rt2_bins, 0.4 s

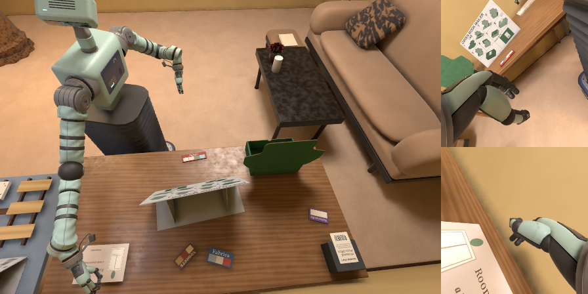R 278 -849 820, 25 -27 -93, 62 -69 37, 0, tips 38 71 69, 18 63 105, 3 64 105. L 357 168 902, 1 0 -100, -39 92 0, 35, tips 13 -15 104, 18 -63 105, 4 -63 105. Base. Camera 735 -765 1769, -7 54 -84, 99 15 2

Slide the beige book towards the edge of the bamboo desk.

0 123 127 108 128 128 128 255 130 129 126 128 128 128 128 128 128 128 128 128 128 128 128 145 128 128 128 128 128 128 128 128 128 128 128 128
